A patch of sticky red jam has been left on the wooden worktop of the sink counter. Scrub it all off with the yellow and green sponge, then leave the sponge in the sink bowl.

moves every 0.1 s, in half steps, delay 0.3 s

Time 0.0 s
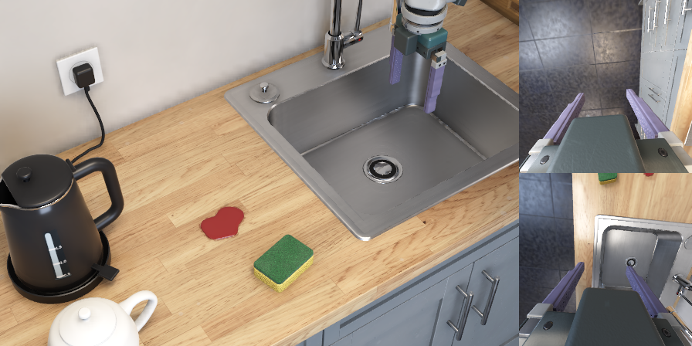C546 R561727517500600500447500585080e584673567 L598719372500600500447500585080e651658388

hold
E501490
E505464
E509431
E513402
E514391
E513400
E509430
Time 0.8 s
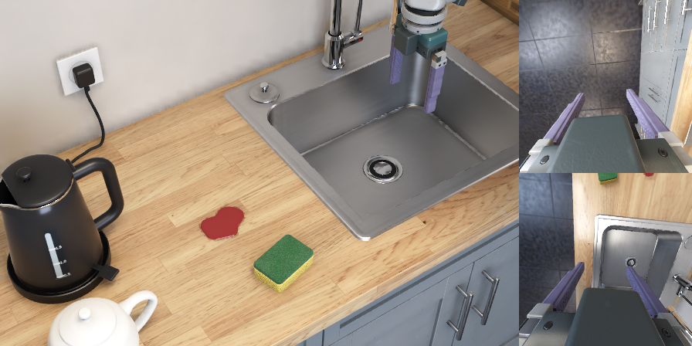C546 R561727517500600500447500585080e584673567 L598719372500600500447500585080e651658388

hold
hold
hold
hold
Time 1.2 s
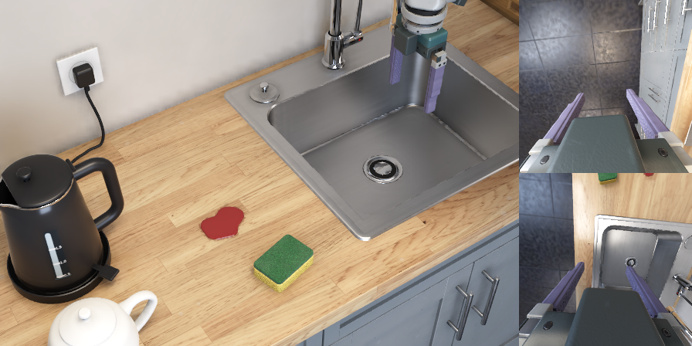C546 R561727517500600500447500585080e584673567 L598719372500600500447500585080e651658388

hold
hold
hold
R497500499
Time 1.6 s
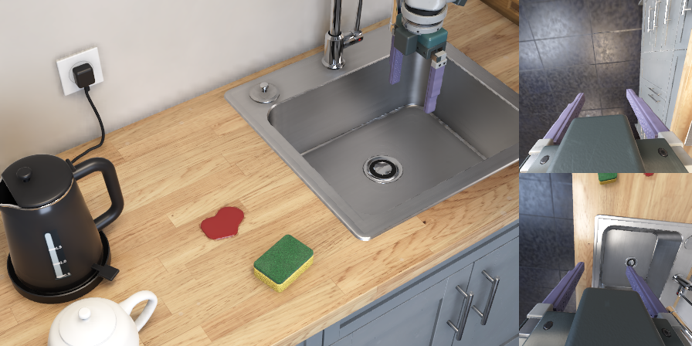C546 R561727517500600500447500585080e584673567 L598719372500600500447500585080e651658388

R489498494498500501500
R474496485495500504500
R457494475492498508500
R442488466491496510500
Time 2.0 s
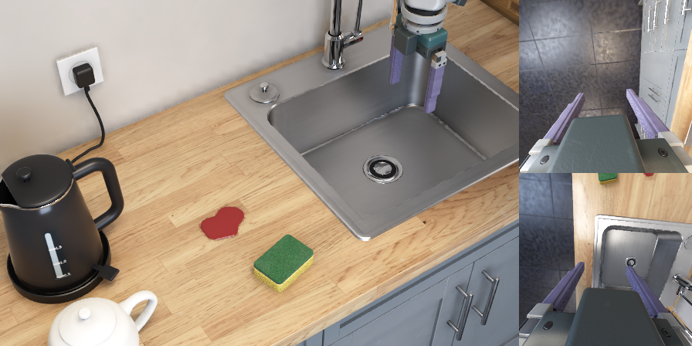C546 R561727517500600500447500585080e584673567 L598719372500600500447500585080e651658388

R427482458488496512500e475516463
R415474450487494515500e471516454
R410468443485492515500e465510450
R407458438486490517500e459500446
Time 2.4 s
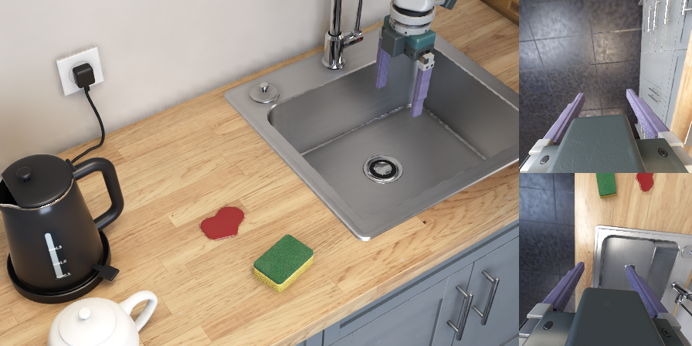C546 R553726513496600496446501584080e581674564 L598719372500600500447500585080e651658388

R408450435486490517500e457496442
R410440433486488517500e457488440
R417436434486486517500e459482441
R424432437488486518500
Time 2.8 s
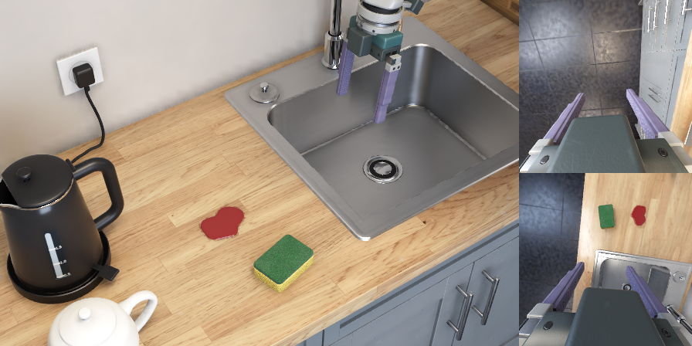C546 R535719502487598485441504581080e574676554 L598719372500600500447500585080e651658388

R436434443490486517500
R448438451492488517500
R461446460495488513500
R471456469496492511500
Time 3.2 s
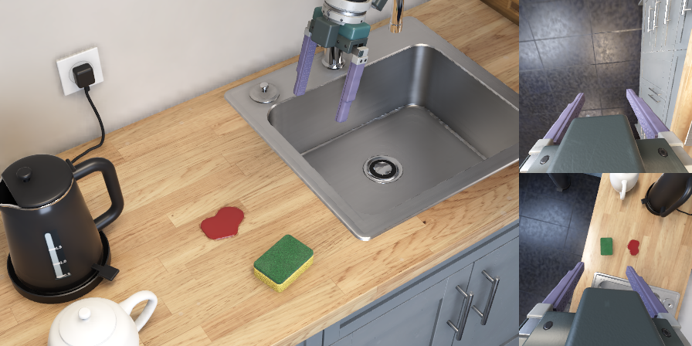C546 R518707488477594475434504575080e565673541 L598719372500600500447500585080e651658388

R480470480496494506500
R490486491
hold
hold
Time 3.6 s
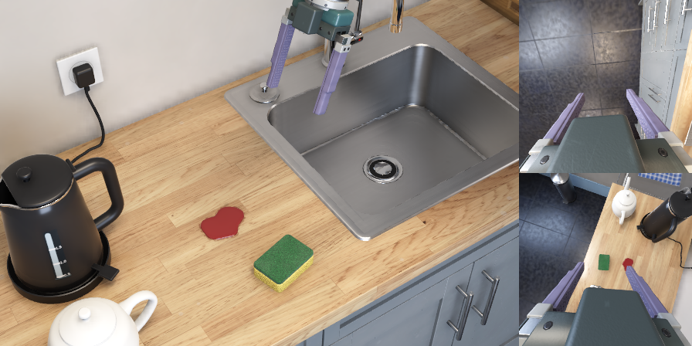C546 R509695480471591469428500569080e560667534 L598719372500600500447500585080e651658388

hold
R500504500 L500504500
R500512500e501516497 L500512500e500512500
R500522500e500526496 L500522500e500522500
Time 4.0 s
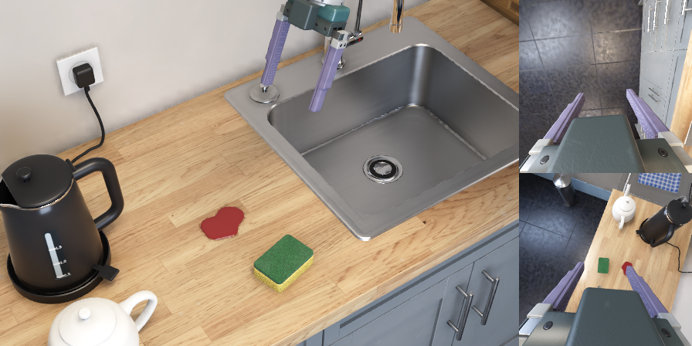C546 R508694478471590468427500568080e559666533 L598719372500600500447500585080e651658388

R502530499e499534498 L500528500e500532500
R500534500e500536500 L500534500e500536500
R500544500e501542502 L500544500e500542500
R500552500e503548501 L500554500e501548502
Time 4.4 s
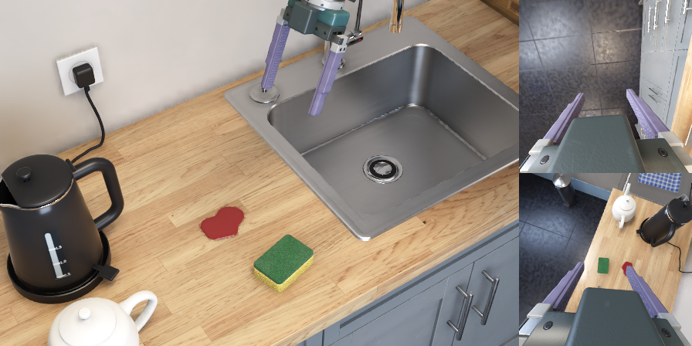C546 R508696478471590468427500568080e560669533 L598721372500600500447500585080e651660388

R500554500e503548501 L500554500e501548502
R500550500e503546501 L500550500e500546500
R500544500e501544502 L500544500e500544500
R500542500e500544500 L500542500e500544500
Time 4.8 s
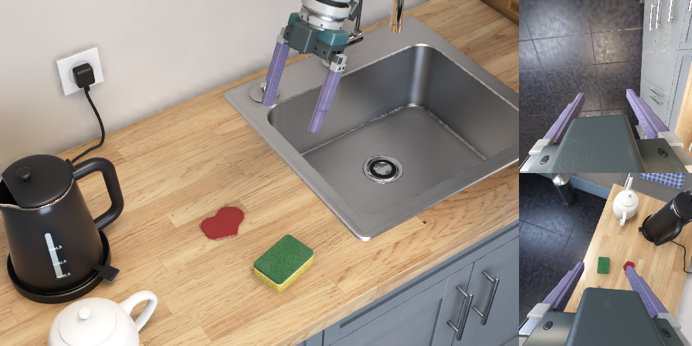C546 R508705478471590468427500568080e560677533 L598730372500600500447500585080e651668388

R500544500e500544500 L500544500e500544500
R500542500e500544500 L500542500e500542500
R500544500e500544500 L500542500e500544500
R500542500e500544500 L500540500e500544500
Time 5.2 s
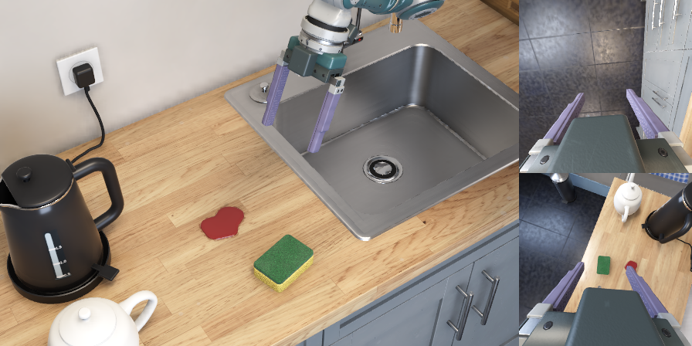C546 R508715478471590468427500568080e560686533 L598740372500600500447500585080e651678388

R500544500e500544500 L500546500e500544500
R500542500e500544500 L500544500e500542500
R500542500e500542500 L500542500e500542500
R500540500e500542500 L500540500e500542500
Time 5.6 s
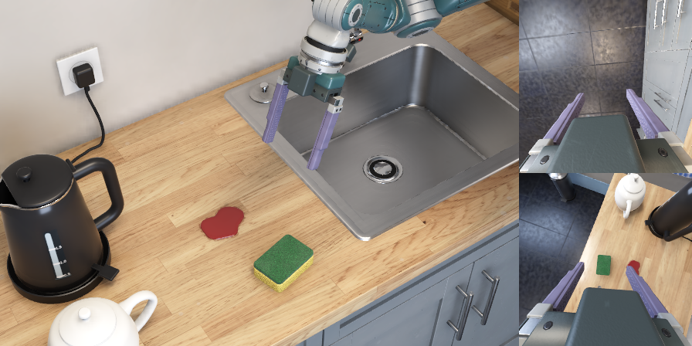C546 R508724478471590468427500568080e560695533 L598749372500600500447500585080e651687388

R500544500e501544502 L500544500e500544500
R500544500e500544500 L500544500e500544500
R500542500e500542500 L500542500e500542500
R500542500e500542500 L500542500e500542500
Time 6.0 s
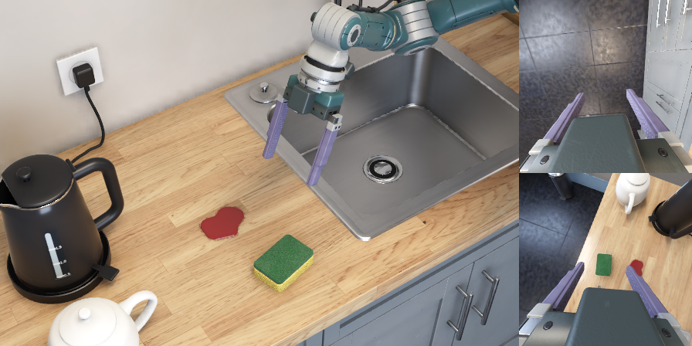C546 R508732478471590468427500568080e560704533 L598757372500600500447500585080e651695388

R500542500e500542500 L500542500e500542500
R500540500e500542500 L500540500e500542500
R500540500e500542500 L500540500e500542500
R500542500e500542500 L500542500e500542500
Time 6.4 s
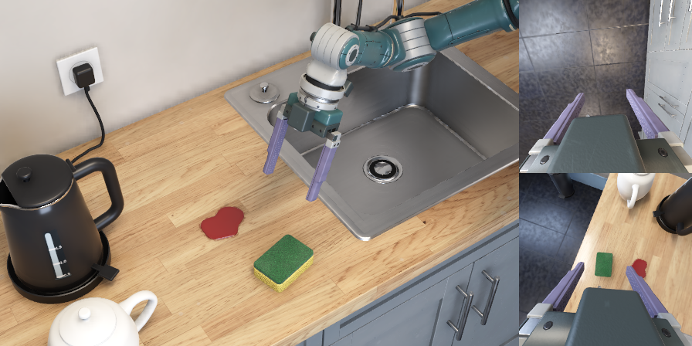C546 R508741478471590468427500568080e560713533 L598766372500600500447500585080e651704388

R500544500e501544502 L500544500e500542500
R500544500e500544500 L500544500e500544500
R500544500e500544500 L500544500e500544500
R500542500e500544500 L500542500e500544500
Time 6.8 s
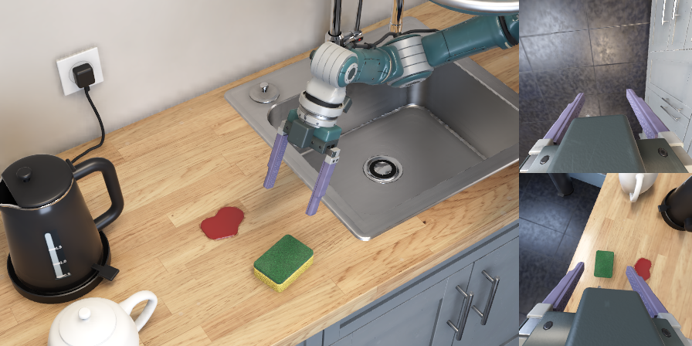C546 R508750478471590468427500568080e560722533 L598775372500600500447500585080e651713388

R500544500e500544500 L500544500e500544500
R500544500e500544500 L500542500e500542500
R500542500e500542500 L500542500e500542500
R500534500e497538499 L500534500e501540497
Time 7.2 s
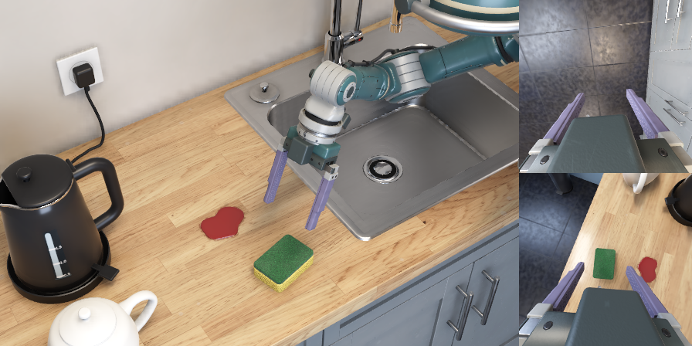C546 R508759478471590468427500568080e560731533 L598784373500600500447500585080e651722388

R500526500e497534499 L500528500e501534497
R500518500e497524499 L500518500e500524500
R500510500 L500510500
hold
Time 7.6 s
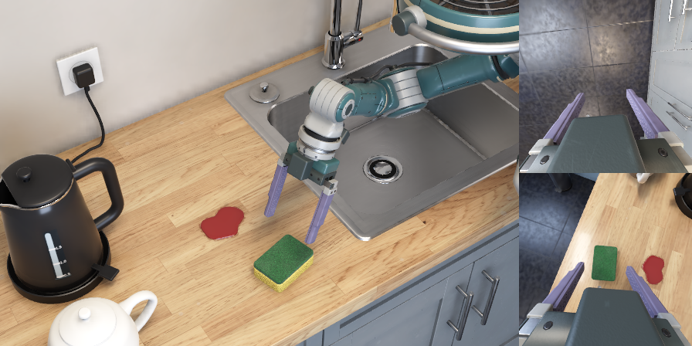C546 R508767478471590468427500568080e560739533 L598792373500600500447500585080e651731388

L500502500
hold
hold
R496514495492500508500
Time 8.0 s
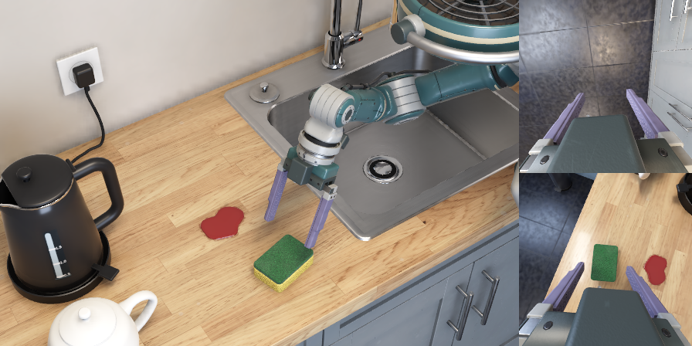C546 R508769478471590468427500568080e559742533 L598794372500600500447500585080e651734388

R494528492483502516500
R493536490478502520500
R492536491477500523500
R492534491482500519500
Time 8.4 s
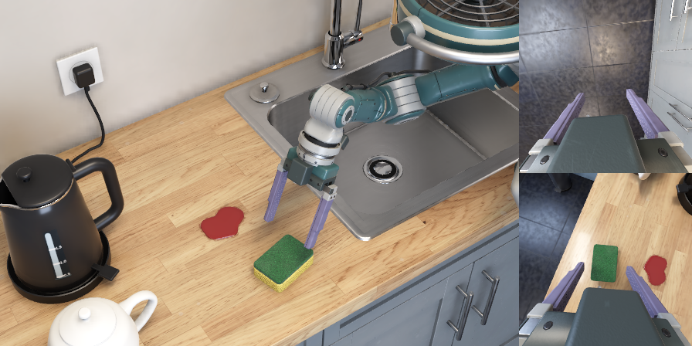C546 R507770478469589466427500568080e560743533 L598794372500600500447500585080e651734388

R495534493488500512500
R495534493492500506500
R496536495
R497532497
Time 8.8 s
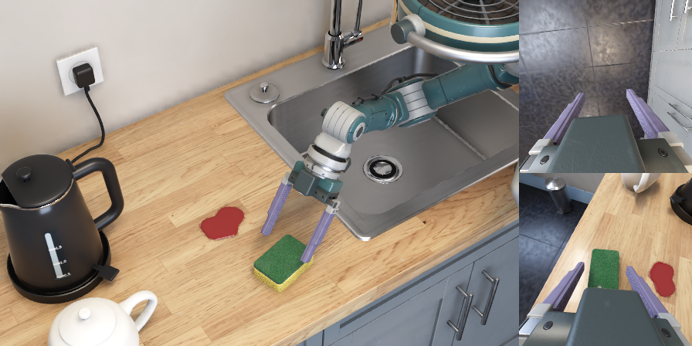C546 R506777476457578454427500568080e568752541 L598794373500600500447500585080e651734388

R497526497
R499514498
hold
hold
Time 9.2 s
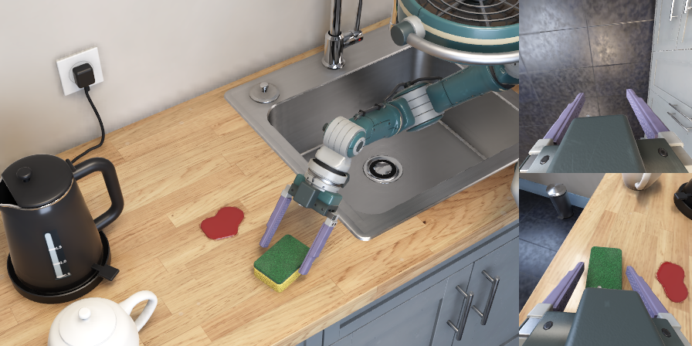C546 R505784475455575452427500568080e571755541 L598794372500600500447500585080e651734388

hold
R500500500500500500466
hold
hold
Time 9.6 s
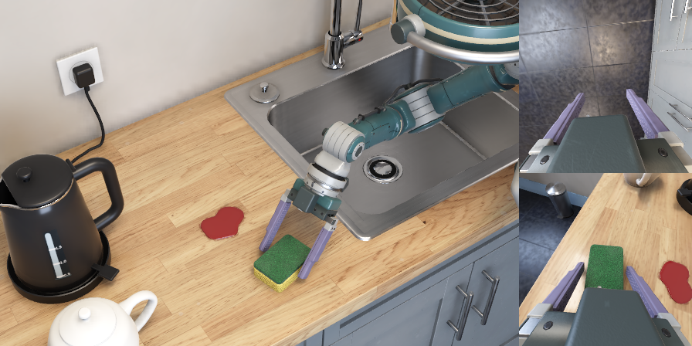C546 R505786475455575452427500568080e571755541 L598794372500600500447500585080e651734388

hold
hold
hold
hold
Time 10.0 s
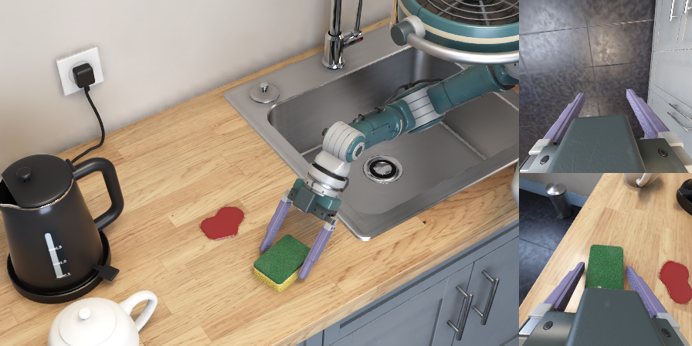C546 R505786475455575452427500568074e571755541 L598794372500600500447500585080e651734388

hold
R495492504500504500500
R489474509500510500500
R472462521500520500500
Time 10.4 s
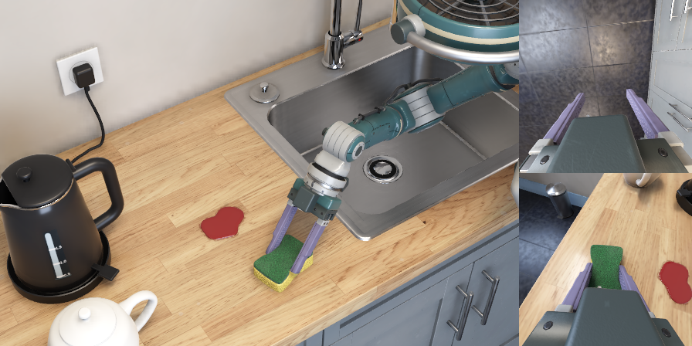C546 R505786475455575452427500568047e571755541 L598794372500600500447500585080e651734388

R451462537500528500500
R433472551502532499500
R421486563502534499500
R421500563501534502500
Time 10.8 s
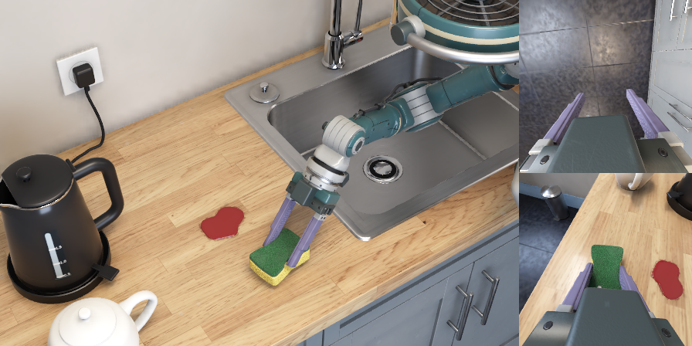C546 R503781477452575455432500573047e570754541 L598794372500600500447500585080e651734388

R429512557501530502500
R445516544501524502500
R463516529500518500500
R481514517500510500500
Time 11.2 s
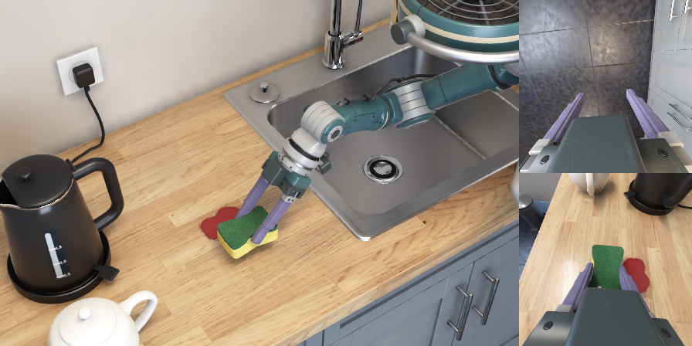C546 R488778488443575467451500587047e565750538 L598794372500600500447500585080e651734388

hold
R499502503501502502500
R500500500
hold
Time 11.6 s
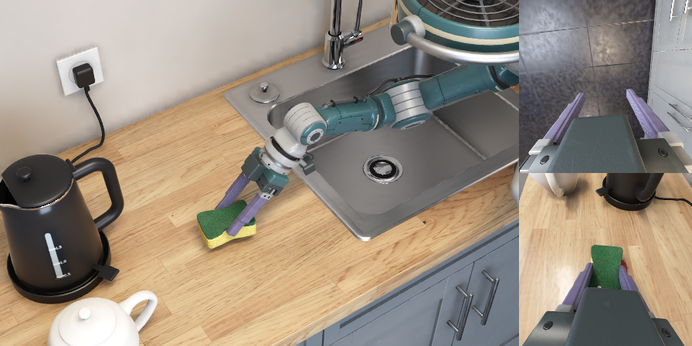C546 R479781495439575475462500593047e564748536 L598794372500600500447500585080e651734388

R499502498
R499512498
R500524500
R501530502
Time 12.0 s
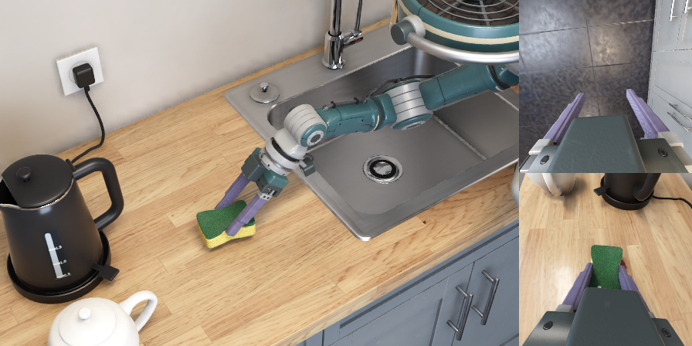C546 R479781496439575476463500593047e564748536 L598794372500600500447500585080e651734388

R500528500
R494518496
R492512497
R496508506
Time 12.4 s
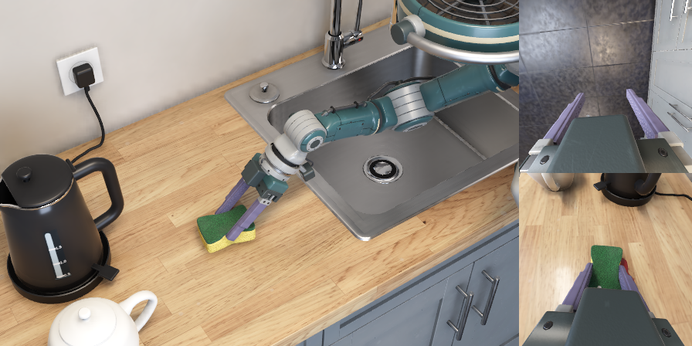C546 R479785496438575476463500593047e564749536 L598794372500600500447500585080e651734388

R504506514
R518506512
R528506503
R518506490
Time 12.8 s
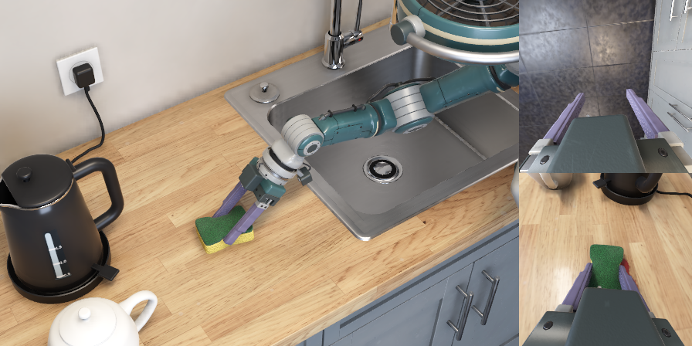C546 R478787495438575476463500593047e564749535 L598794372500600500447500585080e651734388

R496506480
R478506484
R473506494
R489506514
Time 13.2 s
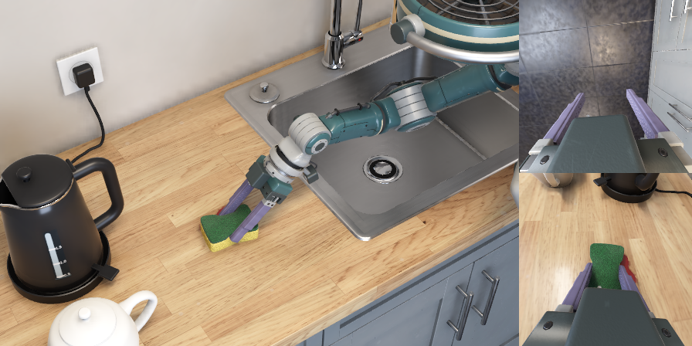C546 R481787496438574476463500593047e566751537 L598795373500600500447500585080e651734388

R510504522
R528506518
R533506505
R517506488
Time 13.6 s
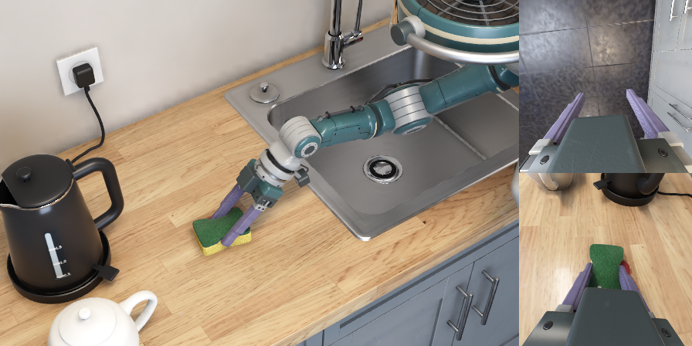C546 R477787495438575475463500593047e564749533 L598794372500600500447500585080e651734388

R495506478
R479506483
R474506496
R488506512
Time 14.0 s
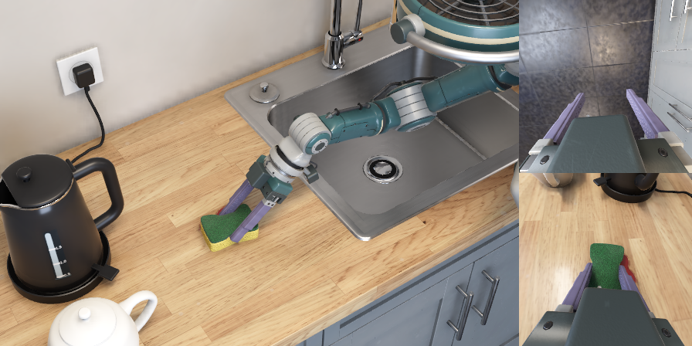C546 R481787496438574476463499593047e566751537 L598795373500600500447500585080e651734388

R507504521
R525504517
R533504510
R523490507
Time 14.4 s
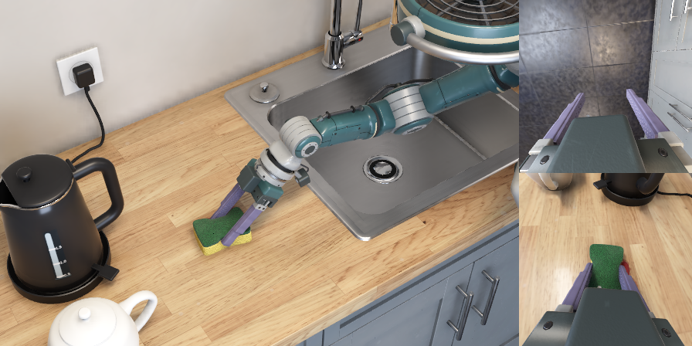C546 R477787495438575475463500593047e564749534 L598794372500600500447500585080e651734388

R505474517
R479474551
R460488579
R465516570
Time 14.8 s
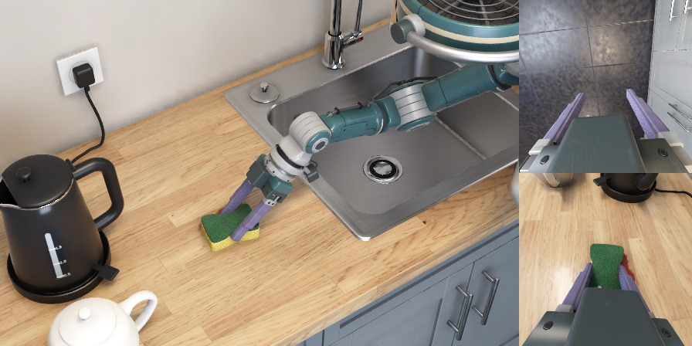C546 R481786497438575476463500593047e566751538 L598794372500600500447500585080e651734388

R481532537
R489528509
R490514498
R501508493
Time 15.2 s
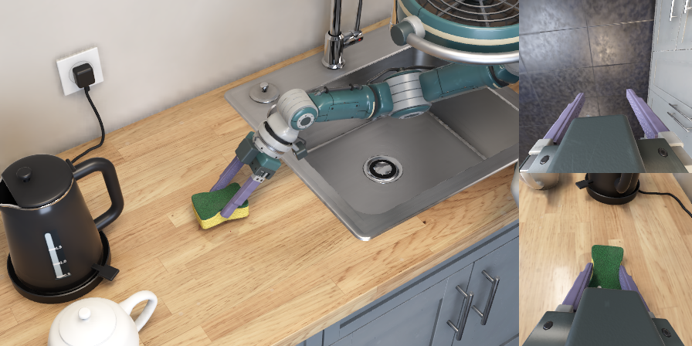C546 R476784509439575476463500593047e564747542 L598794373500600500447500585080e651734388

R516506491
R523506503
R522508515
R504508518
